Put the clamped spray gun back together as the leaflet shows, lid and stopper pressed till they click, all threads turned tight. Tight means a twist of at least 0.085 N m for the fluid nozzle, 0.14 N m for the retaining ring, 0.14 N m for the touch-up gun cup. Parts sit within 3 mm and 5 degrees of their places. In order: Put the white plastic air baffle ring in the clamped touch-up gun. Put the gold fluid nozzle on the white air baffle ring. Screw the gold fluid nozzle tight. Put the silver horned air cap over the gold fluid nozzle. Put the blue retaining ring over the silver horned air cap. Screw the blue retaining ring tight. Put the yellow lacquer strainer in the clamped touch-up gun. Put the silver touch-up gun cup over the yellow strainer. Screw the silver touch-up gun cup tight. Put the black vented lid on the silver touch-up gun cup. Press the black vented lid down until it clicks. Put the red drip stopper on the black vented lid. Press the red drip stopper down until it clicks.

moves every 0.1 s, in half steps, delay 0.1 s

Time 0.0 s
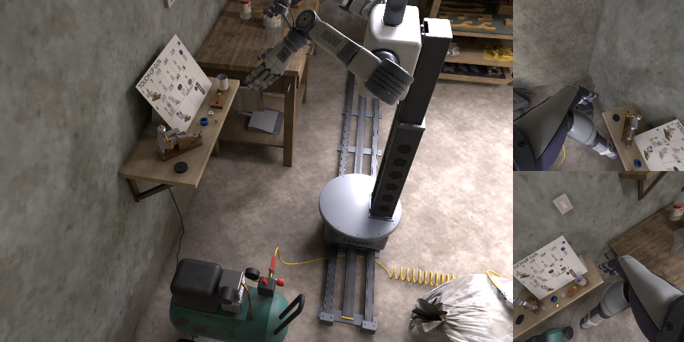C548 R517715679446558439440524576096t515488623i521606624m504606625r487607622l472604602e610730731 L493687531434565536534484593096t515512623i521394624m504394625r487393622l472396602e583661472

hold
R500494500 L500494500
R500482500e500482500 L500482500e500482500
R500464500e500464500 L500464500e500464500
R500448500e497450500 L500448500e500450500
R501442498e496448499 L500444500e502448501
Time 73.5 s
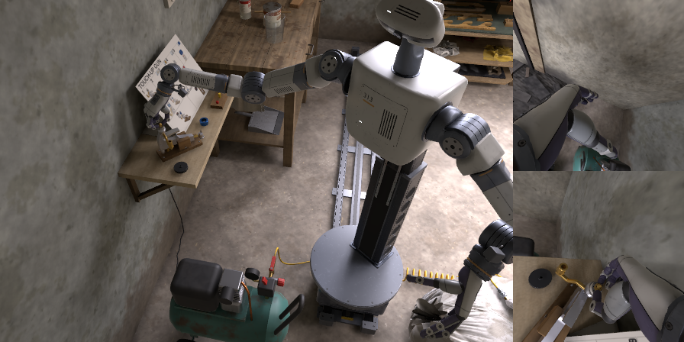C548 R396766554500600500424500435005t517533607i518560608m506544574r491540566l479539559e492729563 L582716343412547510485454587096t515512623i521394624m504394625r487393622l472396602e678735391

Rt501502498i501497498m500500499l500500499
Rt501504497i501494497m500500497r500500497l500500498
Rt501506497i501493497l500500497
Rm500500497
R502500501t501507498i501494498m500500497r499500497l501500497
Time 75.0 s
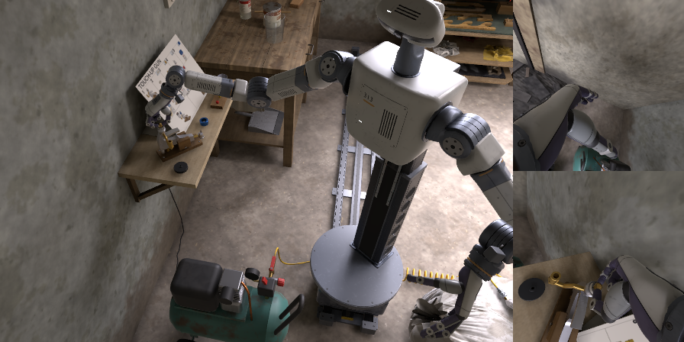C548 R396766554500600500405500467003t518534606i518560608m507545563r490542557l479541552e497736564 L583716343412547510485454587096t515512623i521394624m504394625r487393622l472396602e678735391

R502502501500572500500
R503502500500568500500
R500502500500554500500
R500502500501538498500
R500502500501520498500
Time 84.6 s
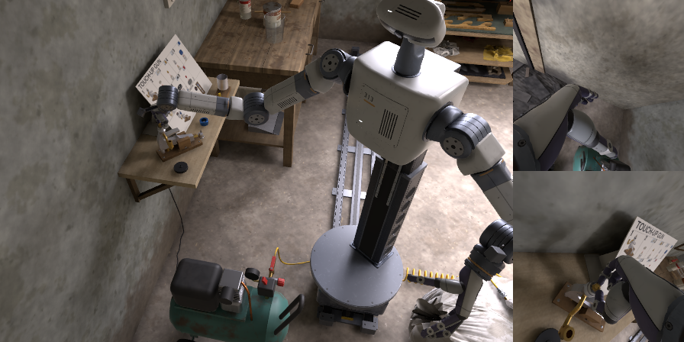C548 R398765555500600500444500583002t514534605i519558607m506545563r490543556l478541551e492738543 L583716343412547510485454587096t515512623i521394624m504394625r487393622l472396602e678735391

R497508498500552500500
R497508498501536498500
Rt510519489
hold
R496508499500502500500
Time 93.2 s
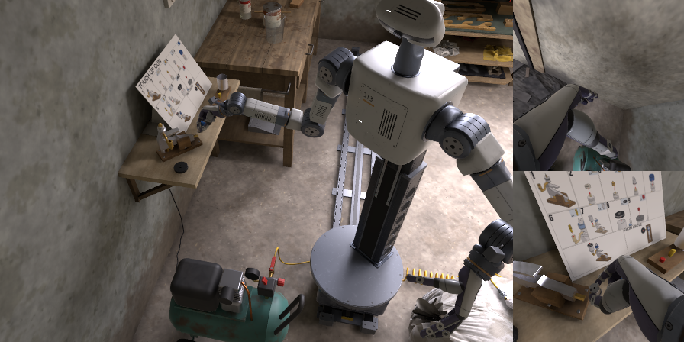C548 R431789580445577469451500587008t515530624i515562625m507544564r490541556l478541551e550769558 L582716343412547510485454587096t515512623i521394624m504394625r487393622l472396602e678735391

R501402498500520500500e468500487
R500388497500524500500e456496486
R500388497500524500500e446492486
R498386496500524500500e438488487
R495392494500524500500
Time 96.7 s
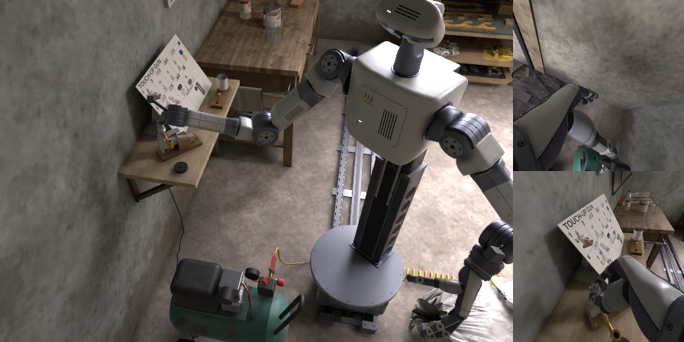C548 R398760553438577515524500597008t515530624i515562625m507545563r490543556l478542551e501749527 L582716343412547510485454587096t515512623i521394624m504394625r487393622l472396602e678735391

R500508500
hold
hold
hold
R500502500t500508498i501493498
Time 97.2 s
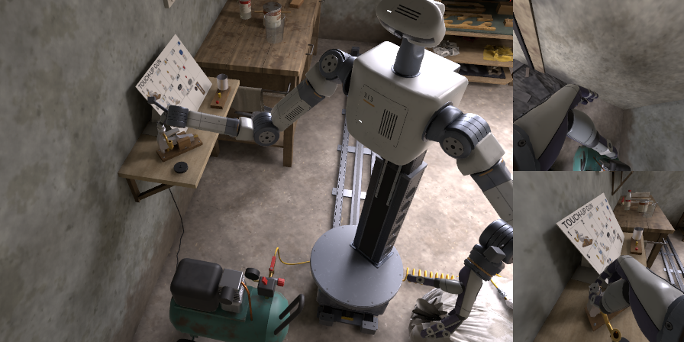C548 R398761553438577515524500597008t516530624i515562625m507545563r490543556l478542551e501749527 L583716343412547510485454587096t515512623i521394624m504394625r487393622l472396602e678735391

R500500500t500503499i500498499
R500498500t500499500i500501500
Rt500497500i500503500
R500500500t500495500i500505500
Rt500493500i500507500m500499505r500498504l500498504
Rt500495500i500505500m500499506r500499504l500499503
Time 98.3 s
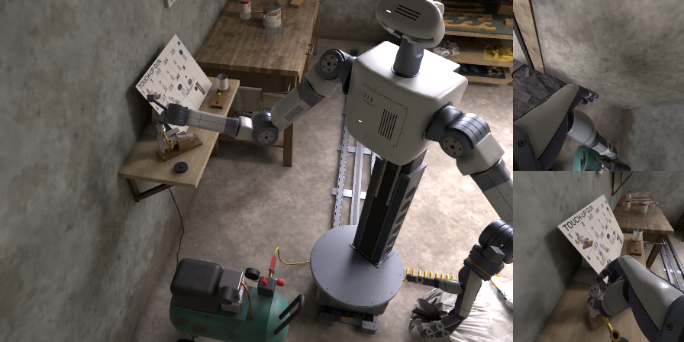C548 R398757553438577515523500597020t515522624i515572625m506544572r490541563l479540556e500748527 L582716343412547510485454587096t515512623i521394624m504394625r487393622l472396602e678735391

R529456543503482490500t500494500r500500502l501499503
R542488562503472485500r500500502
R552530579503466482500
R552554582503464482500
R555572581503466482500
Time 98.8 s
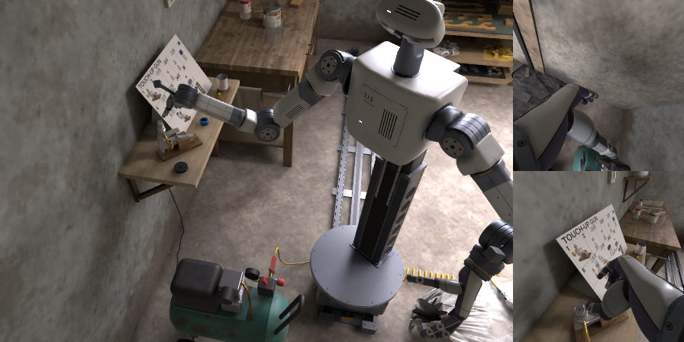C548 R406751564444582506506497600033t515514624i515580625m506544574r490541566l479539559e505753536 L582716343412547510485454587096t515512623i521394624m504394625r487393622l472396602e678735391

R553574580504466481500
R555574578504466481500e571530576
R555574581504464481500
R553572580503466482500
R553572580501466481500
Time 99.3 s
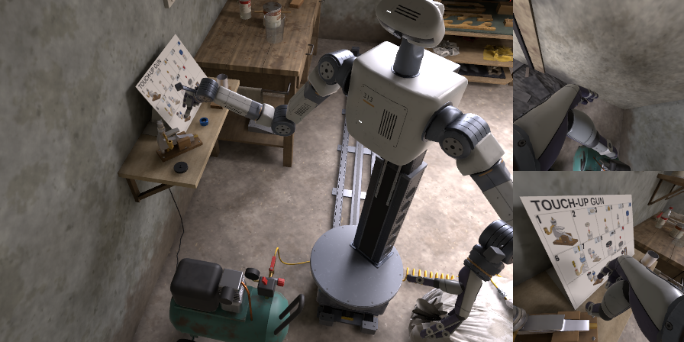C548 R419769583457590494477496597034t515514624i515580625m506544574r490541566l479539559e522762554 L582716343412547510485454587096t515512623i521394624m504394625r487393622l472396602e678735391

R551570576501468481500
R551570573503468482500
R541556559502474487500
R530540544501480491500
R515522523501490496500e519492526
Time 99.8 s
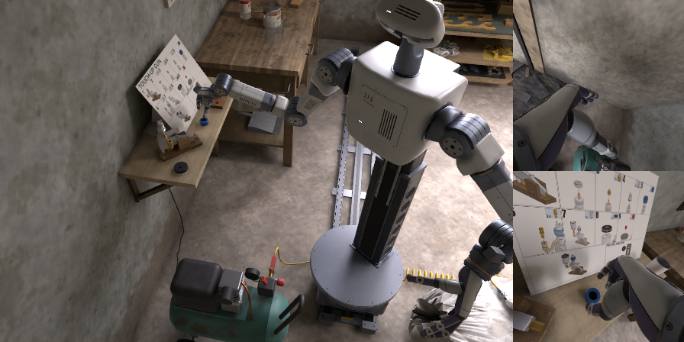C548 R432786600474595486451499587034t515514624i515580625m506544574r490541566l479539559e536762568 L582716343412547510485454587096t515512623i521394624m504394625r487393622l472396602e678735391

R506510509e510496514
R500502500501500498500e502498504
hold
hold
R495518497
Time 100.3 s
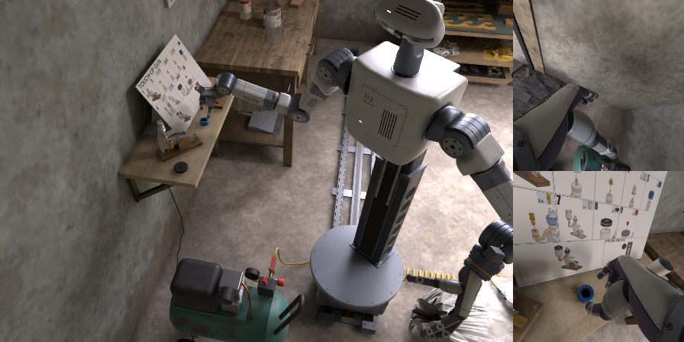C548 R434788603477596485447500585034t515514624i515580625m506544574r490541566l479539559e538761571 L582716343412547510485454587096t515512623i521394624m504394625r487393622l472396602e678735391

R492534494
R490542493
R489536495
R492530497
R495526497
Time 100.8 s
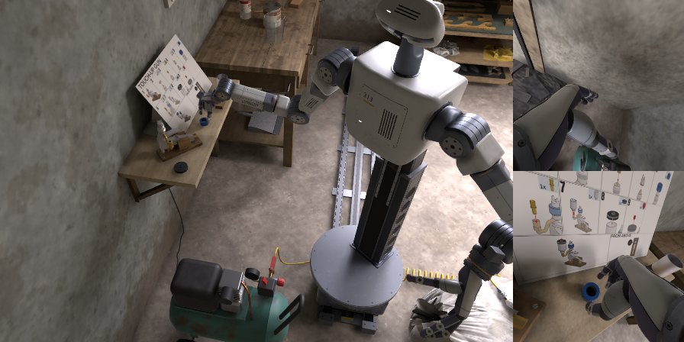C548 R432795602477596485447500585034t515514624i515580625m506544574r490541566l479539559e537762569 L582716343412547510485454587096t515512623i521394624m504394625r487393622l472396602e678735391

hold
R500506497
hold
Rt500506500i500495500
R500500500
hold
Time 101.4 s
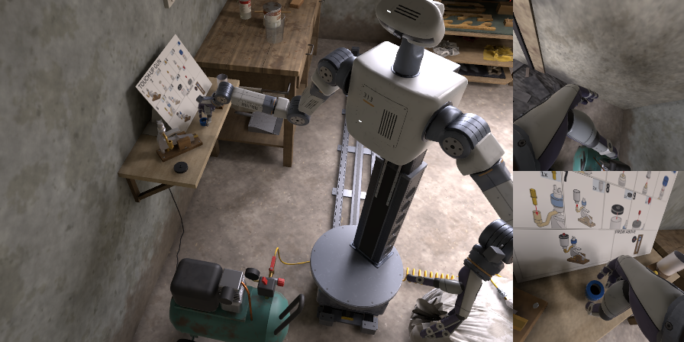C548 R432798602477596485447500585032t515514624i515580625m506544574r490541566l479539559e537762568 L582716343412547510485454587096t515512623i521394624m504394625r487393622l472396602e678735391

Rt500504500i500496500
Rt500503500i500496500
Rt500503500i500496500
Rt500503500i500496500
Rt500499500i500501500
Rt500505499i500496499r500500499
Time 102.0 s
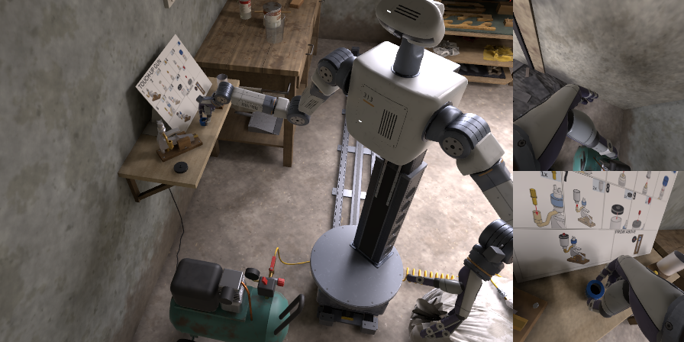C548 R432799602477596485447500585022t515521624i515573625m506544574r490541566l479539559e537762568 L582716343412547510485454587096t515512623i521394624m504394625r487393622l472396602e678735391

Rt500510498i501490498m500500497r500500497l500500498
Rt500514497i501486497l501500497
Rm500500497r500500497
Rt501514497m500500497r500500497l501501497
Rm500500497
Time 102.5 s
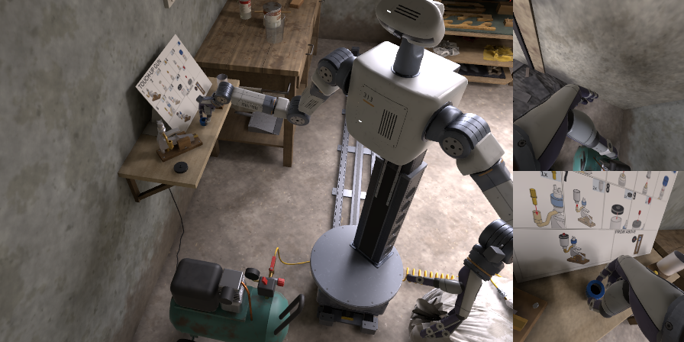C548 R432799602477596485447500585020t515523624i515571625m506544571r490541563l479539557e537762568 L582716343412547510485454587096t515512623i521394624m504394625r487393622l472396602e678735391

Ri502487498m500500497r500500497l500500498
Rm500500497r500500497l500500498
R498494499500498500500
R496482495500496500500m500500497r499501497l500501498
R490466486500488500500
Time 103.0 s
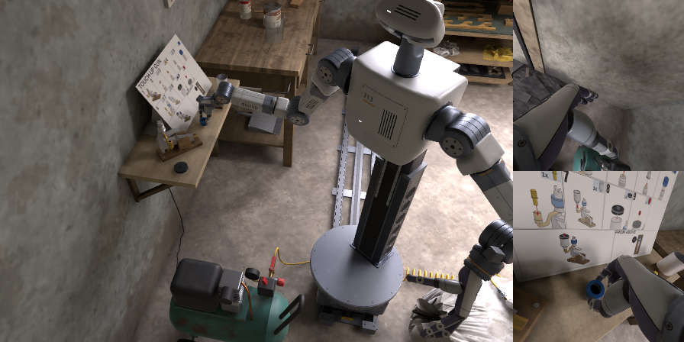C548 R432798601477596485447500585020t515523624i515571625m506544566r491541559l479540553e537762568 L582716343412547510485454587096t515512623i521394624m504394625r487393622l472396602e678735391

R481456474500476500500
R473450466500466500500i501487497m500501498r500501498l500501499
R469448461500462500500
R466444458499460502500
R465442456500458500500
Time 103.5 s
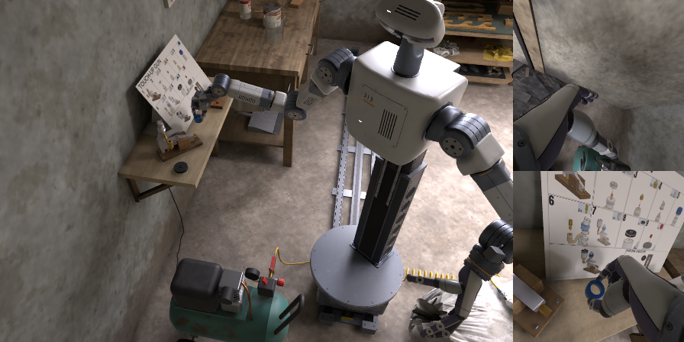C548 R426787594481596481429500570020t515523624i515571625m506545563r490542556l478541551e534759572 L582716343412547510485454587096t515512623i521394624m504394625r487393622l472396602e678735391

R465440456500458500500
R465442456500460500500
R464442457499460502500
R464442457498458499500
R464442457498458499500
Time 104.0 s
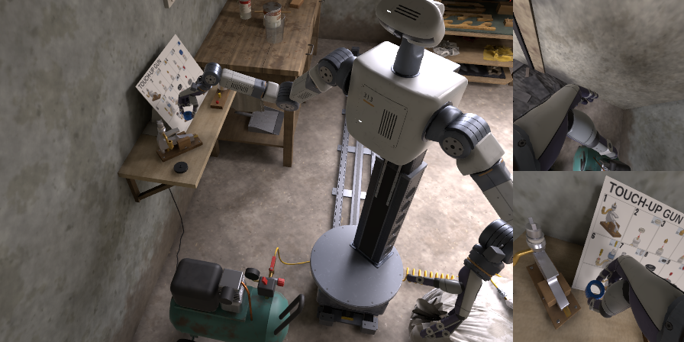C548 R418773583488596476409500542020t515523624i515571625m506545563r490542556l478541551e526752578 L582716343412547510485454587096t515512623i521394624m504394625r487393622l472396602e678735391

R465442456500458500500
R465442456499460502500
R465442456499460502500
R464442454500460500500
R464444454500458500500
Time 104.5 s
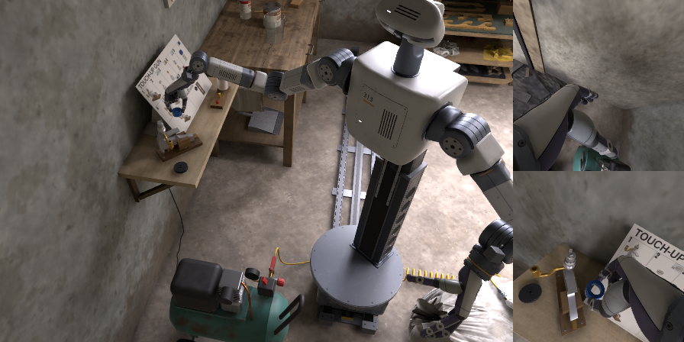C548 R410759572498596473400500509020t515523624i515571625m506545563r490542556l478541551e514741581 L582716343412547510485454587096t515512623i521394624m504394625r487393622l472396602e678735391

R464442454500458500500
R465442456498458499500
R465448456500460500500
R465458456500460500500
R467484457500462500500
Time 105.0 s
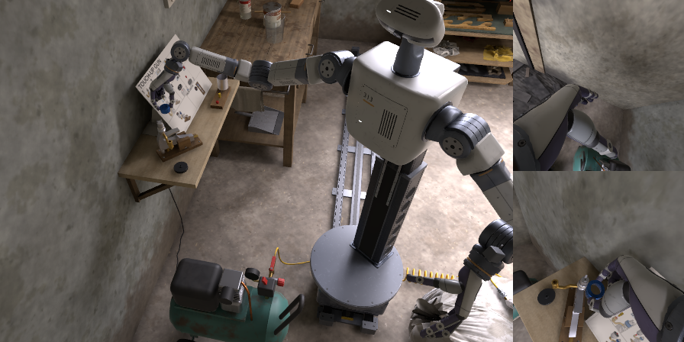C548 R402746561508596474403501474020t515523624i515571625m506545563r490542556l478541551e500726579 L582716343412547510485454587096t515512623i521394624m504394625r487393622l472396602e678735391

R469510461499464502500
R476530468499472502500
R485534480499484502500
R493526493500494500500
R500514497500498500500
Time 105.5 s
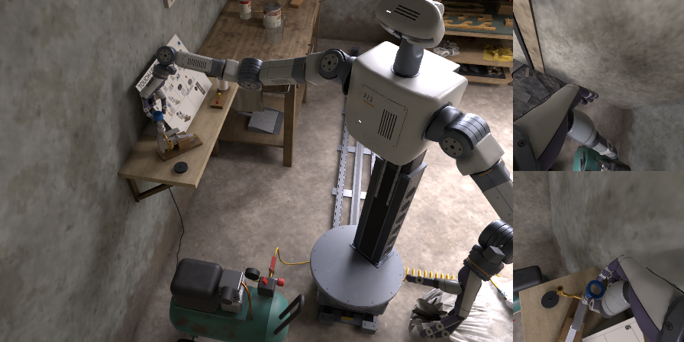C548 R396749554513596476412500452020t515523624i515571625m506545563r490542556l478541551e490718569 L582716343412547510485454587096t515512623i521394624m504394625r487393622l472396602e678735391

hold
R500500500
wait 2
R500504500
R500508500
R500512500
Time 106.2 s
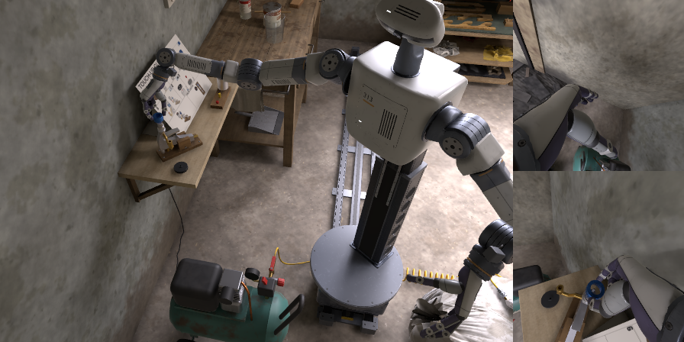C548 R396751554513596476412500452020t515523624i515571625m506545563r490542556l478541551e489718569 L582716343412547510485454587096t515512623i521394624m504394625r487393622l472396602e678735391

R500512500
R500512500
R500512500
R502512501
R502512501
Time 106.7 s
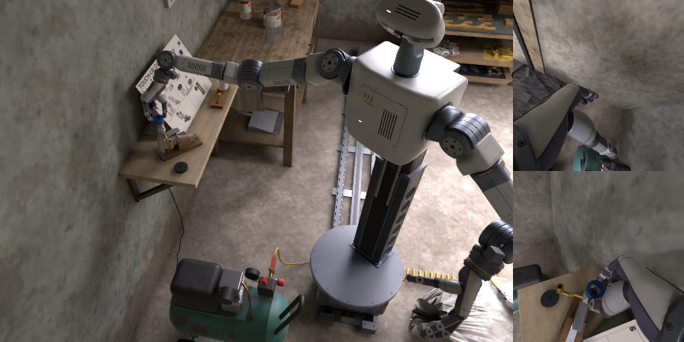C548 R396754554513596476412500452020t515523624i515571625m506545563r490542556l478541551e489719568 L582716343412547510485454587096t515512623i521394624m504394625r487393622l472396602e678735391

R500512500
R498512499
R498512499
R500512500
R500512500
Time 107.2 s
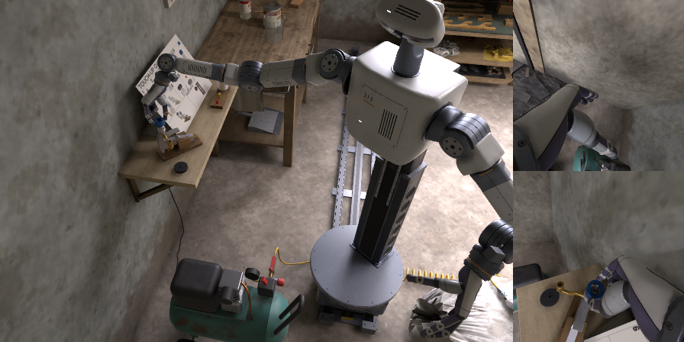C548 R396757554513596476412500452020t515523624i515571625m506545563r490542556l478541551e490720568 L582716343412547510485454587096t515512623i521394624m504394625r487393622l472396602e678735391

R502512501
R500512500
R500512500
R500512500
R500512500
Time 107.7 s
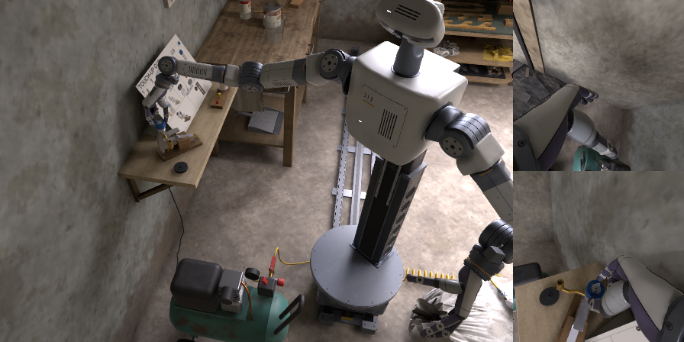C548 R397760554513596476412500452020t515523624i515571625m506545563r490542556l478541551e490721567 L582716343412547510485454587096t515512623i521394624m504394625r487393622l472396602e678735391

R500512500
R500510500
R500508500
hold
hold
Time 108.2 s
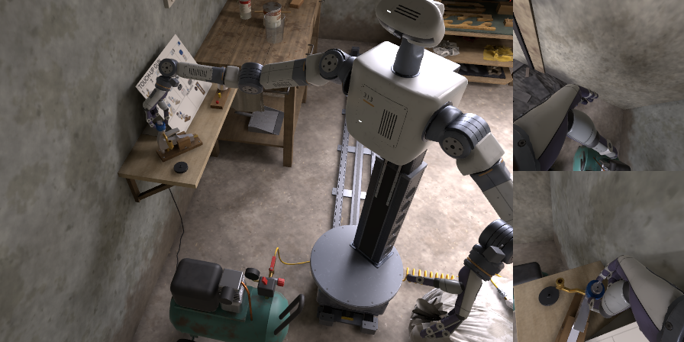C548 R396762554513596476412500452020t515523624i515571625m506545563r490542556l478541551e490721567 L582716343412547510485454587096t515512623i521394624m504394625r487393622l472396602e678735391

hold
R500502503501524498500t501513498r500501500l500501499
R500500503501550498500
R503502500500580500500e561584521
R504502501499600502500e558592495
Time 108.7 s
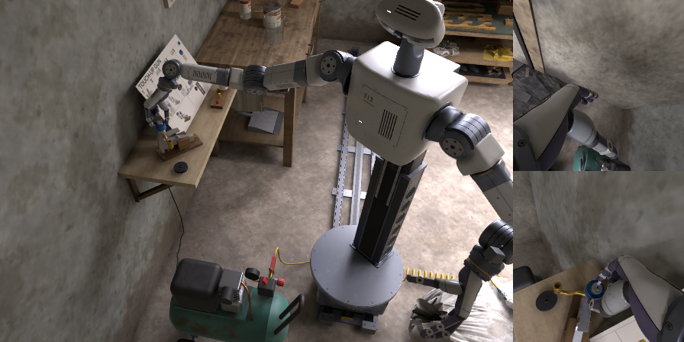C548 R396762554509596474404501471021t515522624i515571625m506545563r490543556l478542551e494726570 L582716343412547510485454587096t515512623i521394624m504394625r487393622l472396602e678735391

R506502502499612502500t501512497i502489497
R506502502500616500500
R506502499500618500500
R505502496500622500500
R505500496500624500500
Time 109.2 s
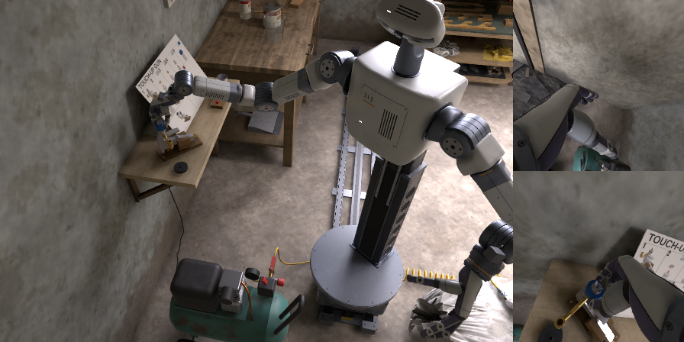C548 R397762554484596477420500560021t515522624i516571625m506545563r490543556l478542551e503742565 L583716343412547510485454587096t515512623i521394624m504394625r487393622l472396602e678735391

R503500495501624498500
R502500494503622500500
R501500496503618500500
R501500496501606498500t501508499i500494499
R500500497501586498500t501501500i500499500
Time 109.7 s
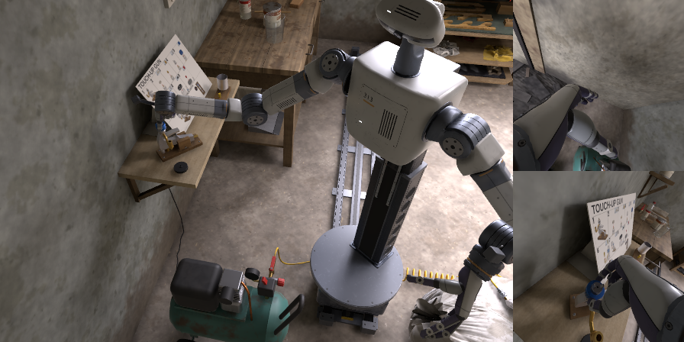C548 R397762554472596502507501600021t515521624i516570625m506545563r490543556l478542551e491737541 L582716343412547510485454587096t515512623i521394624m504394625r487393622l472396602e678735391

R500500497501562498500t500498500i500502500
R500500500502534501500t500497500i500503500
R502502501500504500500t501498500
R500502503500472500500
R499502504498442499500
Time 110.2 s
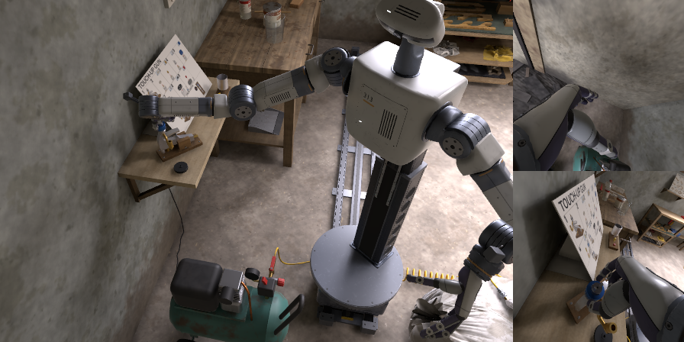C548 R397762554475596511540500592026t515518624i516574625m506545563r490543556l478542551e482720530 L582716343412547510485454587096t515512623i521394624m504394625r487393622l472396602e678735391

R501502506500416500500t500499500m500500502r500499501l500499501
R501500508500398500500i500502500m500499506r500498504l501497503
R500500507500386500500r500499504l500499504e569572603
R497498508500378500500t500499500i499502500m500500506r500499507l501498504
R495500507500374500500m500500506r500499505l501499505
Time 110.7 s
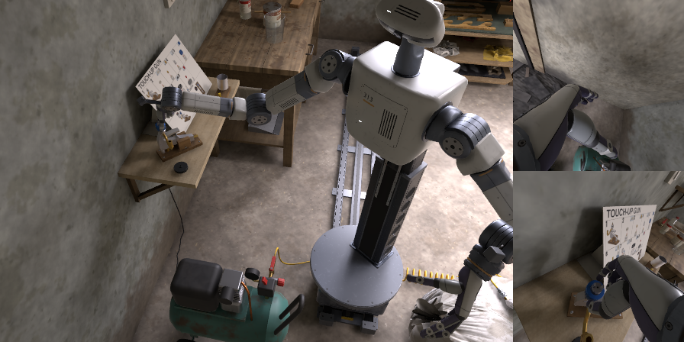C548 R397762554475596491465500594027t515518624i516575625m506544568r490541560l478540554e495741546 L582716343412547510485454587096t515512623i521394624m504394625r487393622l472396602e678735391

R494498505499374502500r500499505l501499504
R493498503497376500500r500500502l500500504
R492498501497380500500t500505500i500497500r500500502
R492498501497384500500m500500501
R491498499497388500500i500496500e458420531
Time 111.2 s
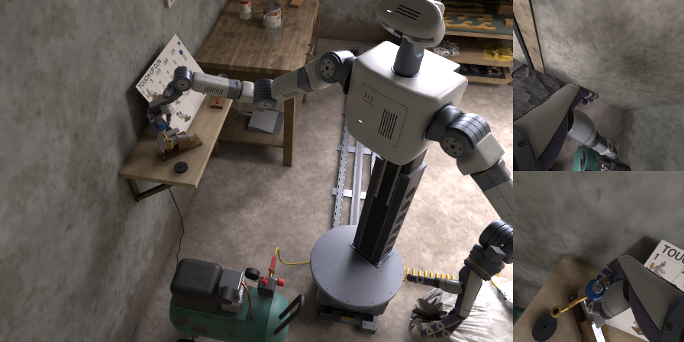C548 R397762554496596474402501518025t515519624i515575625m506544574r490540566l478539559e502740567 L583716343412547510486454587096t515512623i521394624m504394625r487393622l472396602e678735391

R493498500497400500500t500504500e445408512
R493498503497418500500t500499500i500497500
R496498502497448500500i500497500
R498498499499474502500t499504499
R502500501500508500500t500510498i501494499m500500497r500500497l501500498
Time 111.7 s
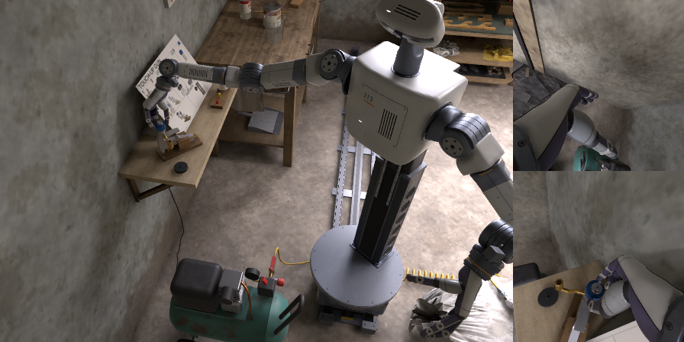C548 R396762554513596476412500453023t516520624i515572625m506544574r490540566l478539560e490722568 L582716343412547510485454587096t515512623i521394624m504394625r487393622l472396602e678735391

R503500502500536500500t500514498i501489498
R504502501500568500500t501513498m500500497l501500497e556574528
R506502499500592500500t502513498i501488498m500500497r500500497l501500497e560596496
R506502502500610500500m500500497e552596468
R506502502500618500500m500500497r500500497l500500498
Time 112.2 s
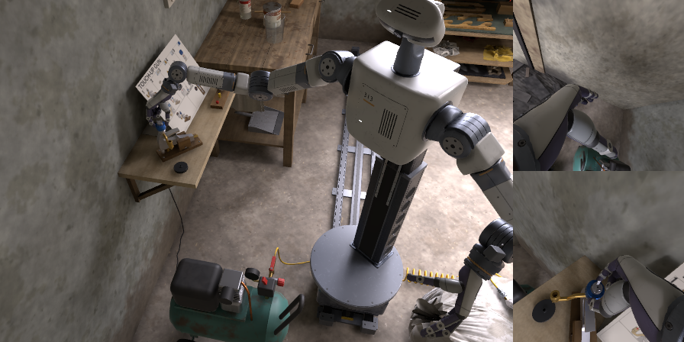C548 R397762554501596473400500497020t515523624i515571625m506544570r490540562l479539556e499733571 L583716343412547510485454588096t515512623i521394624m504394625r487393622l472396602e678735391

R506502499500620500500m500500497r500500497l500500498
R505502496500624500500
R503502495500626500500m500500497r500501497l500501498
R503502495501628498500
R502500494501622498500m500500497l500501498
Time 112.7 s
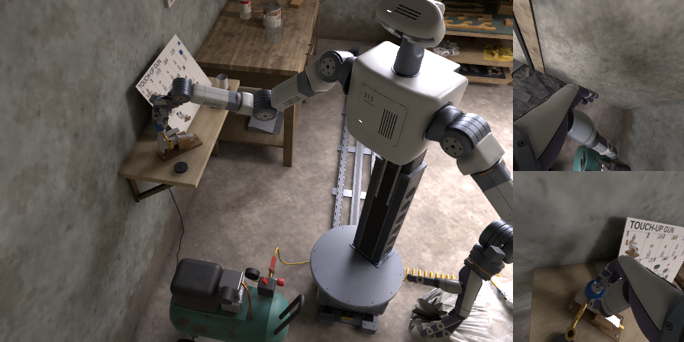C548 R397762554476596484445501584020t516522624i515570625m506544566r491540558l479540553e501745556 L583716343412547510485454587096t515512623i521394624m504394625r487393622l472396602e678735391

R500500493502616497500m500501498r499501498
R499502494502608497500t501511498i501491498r499501499
R498500496501592498500t501504499i501497499m500500501r500501500
R500500497501574498500t501499500i500501500r501499501l500500501
R500500497501544498500t501497500i500503500
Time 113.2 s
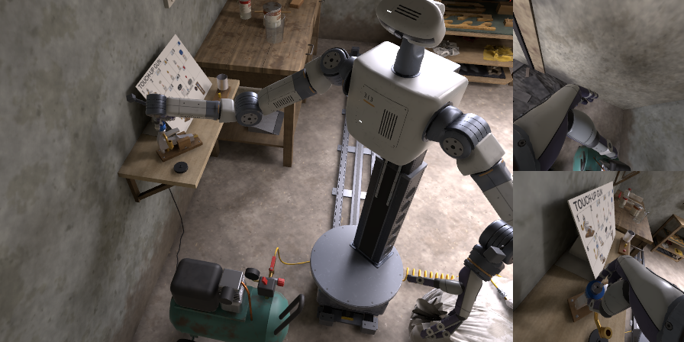C548 R397762554473596508529501596022t514521624i515570625m506544564r490542557l479541552e486730533 L583716343412547510485454587096t515512623i521394624m504394625r487393622l472396602e678735391

R500500500t502495500i500505500
R500502503500484500500t501496500i500506500m500499504r499500503l500499503
R500500503498456499500t500498500i500504500m500500506r499499504l500499504
R502502504498426499500m500499507l500499503
R501500506500408500500m500500506r500500505
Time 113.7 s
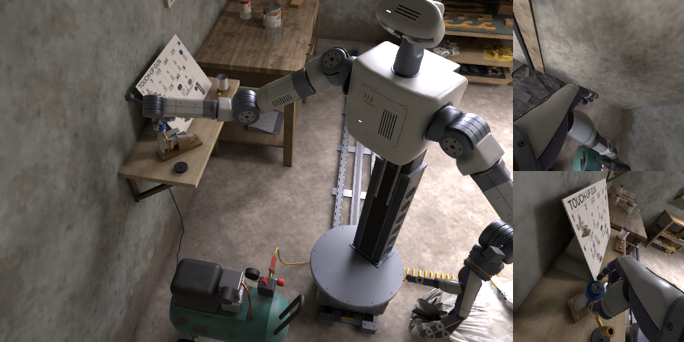C548 R397762554473596507526500597029t516516624i515577625m506543569r490540561l478539555e485727531 L582716343412547510485454587096t515512623i521394624m504394625r487393622l472396602e678735391

R500500507500394500500l501500502e567584595
R498498506500384500500
R495498507500376500500r500500502
R495498507499372502500l500500502
R492498504499374502500
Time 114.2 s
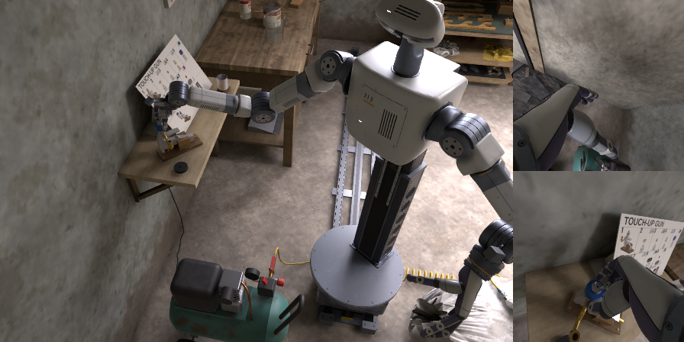C548 R397763554479596483438500578029t515516624i515577625m506543574r490540565l479539558e499744552 L582716343412547510486454587096t515512623i521394624m504394625r487393622l472396602e678735391

R493496503499378502500
R492498501497382500500t500505500i500496500
R493498500497384500500
R491498499497390500500t500505500i500496500e446410518
R493498500497408500500t500504500i500496500e439408496
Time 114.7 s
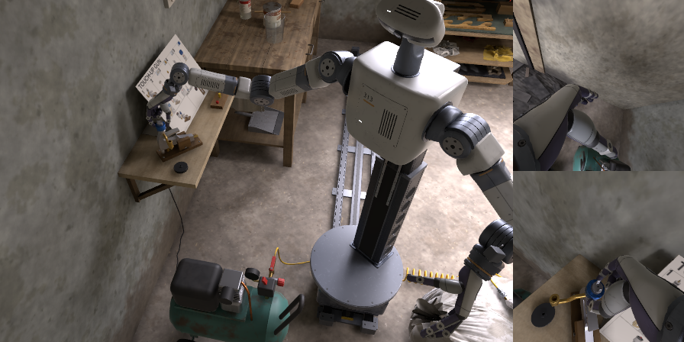C548 R397762554503596474401500489023t515520624i515574625m506543574r490540566l479539559e500737568 L583716343412547510485454587096t515512623i521394624m504394625r487393622l472396602e678735391

R494498501497434500500t500504500i500496500
R498500499497464500500t499500500
Rt499504499
Rt500510498i501493499m500500498r500501498l500500498
Rt500514497i501488497m500500497r500500497l501500497
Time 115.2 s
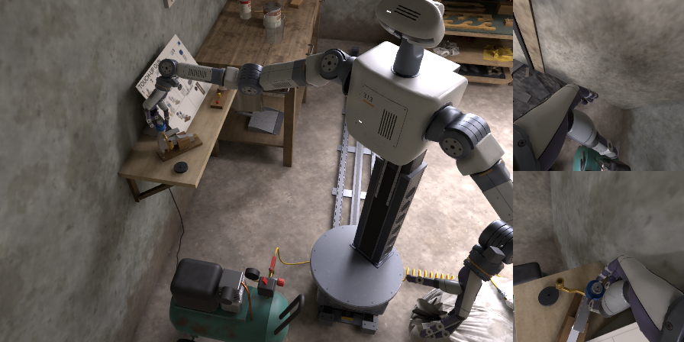C548 R396762554513596476412500452021t515521625i515572625m506543574r490540566l479539559e490722566 L582716343412547510485454587096t515512623i521394624m504394625r487393622l472396602e678735391

Rm500500497
Rt500513497i501487497m500500497r500500497l501501497
Rm500500497r500500497
R499498502501516498500m500500497l500500498
R500498503501540498500m500500497r500500497l500500498
R503500500500568500500e555578520
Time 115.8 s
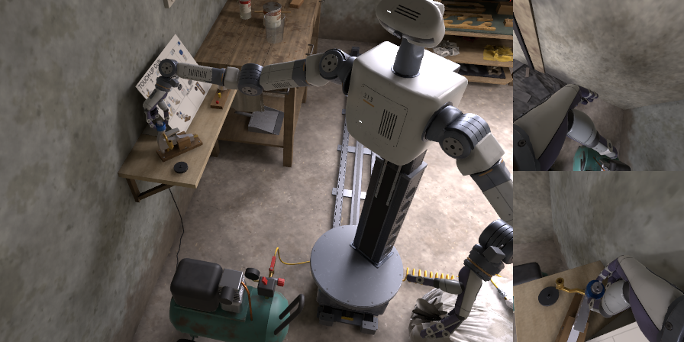C548 R396762554513596476411500454020t515522624i515570625m507543568r490540561l479540555e490723566 L582716343412547510485454587096t515512623i521394624m504394625r487393622l472396602e678735391

R504500501499590502500t501514497m500500497r500501497l500501498e559596493
R506500502500606500500e551590470
R506500502500616500500
R506500499503620500500m500501498r499501498l500501499
R506500499502622501500
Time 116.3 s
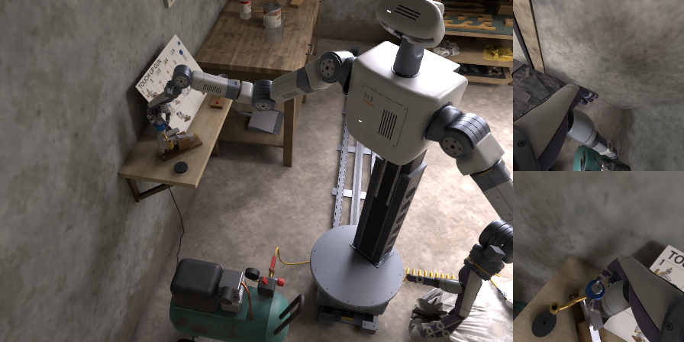C548 R397762554493596473404501526020t515522624i515570625m507543565r491541558l479541552e502742565 L582716343412547510485454587096t515512623i521394624m504394625r487393622l472396602e678735391

R504500498500626500500
R505500496500626500500
R503498495501624498500m500501499r500502499l500500499
R502498494503618500500
R501500496501608498500t501512498i501491498r500501500
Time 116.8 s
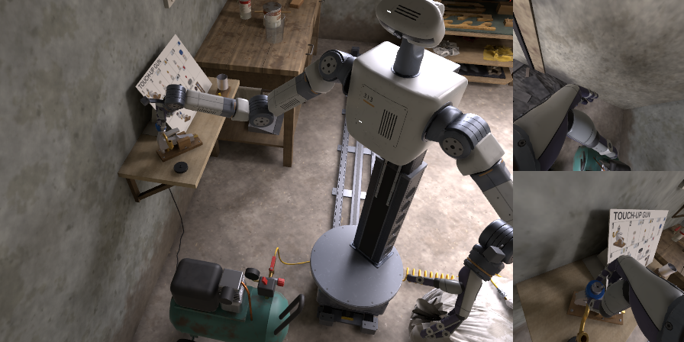C548 R397762554473596492473501596021t515522624i515570625m507545563r490542556l478542551e496743544 L582716343412547510485454587096t515512623i521394624m504394625r487393622l472396602e678735391

R500498497501592498500t501504499i501497499r500499500l500500501
R500498497501572498500t501499500i500501500m500499501
R500498500503544500500t501497500i500503500r500499500
Rt501496500i500504500
R502502501500498500500
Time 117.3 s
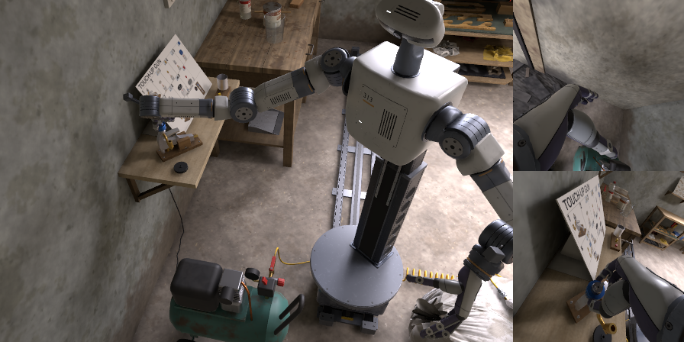C548 R397762554475596512541500591023t514520624i515572625m507544563r490542556l478542551e482720529 L582716343412547510485454587096t515512623i521394624m504394625r487393622l472396602e678735391

R502502501500486500500t500498500
R502502501498480499500t500499500i500501500m500500503r500499502l501500501
R502502501500478500500i500501500m500500506r500497503l501498505
R499500502500478500500i500501500m500499507r500499506l500499504
R500502500500474500500i500501500m500499507l501497504
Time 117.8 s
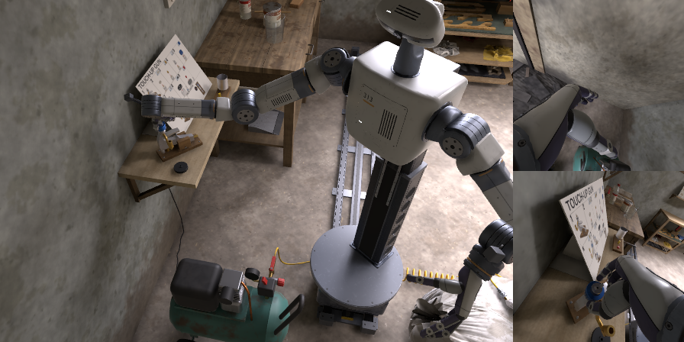C548 R397762554474596509533500595028t515517624i515575625m507544566r490541558l478541553e484726530 L582716343412547510485454587096t515512623i521394624m504394625r487393622l472396602e678735391

R499500502498452499500m500500505r500500503l501499503
R501502506500422500500r500500502l501499503
R499500509499398502500r500500502e566582587
R499500509499384502500m500500501r500500502l500500502e565564601
R497498508500378500500r500500502e556536604
